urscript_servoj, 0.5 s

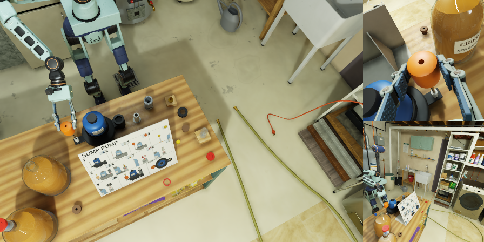R joints 86 70 69 117 31 -36 90, 609 -296 213, 80 -22 -56, -27 -96 0, 54. Torso joints 398. Base. Camera 1235 -111 1388, -33 24 -91, 44 90 8
servoj([1.4966, 1.2291, 1.2082, 2.0471, 0.5438, -0.6282, 1.5665])
rq_move(155)
set_torso([0.398])
set_base([0.000, 0.000, 0.0000])

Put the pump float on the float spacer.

servoj([1.4795, 1.3829, 1.1477, 2.0122, 0.3855, -0.6675, 1.5812])
rq_move(172)
set_base([0.000, 0.000, -0.0001])
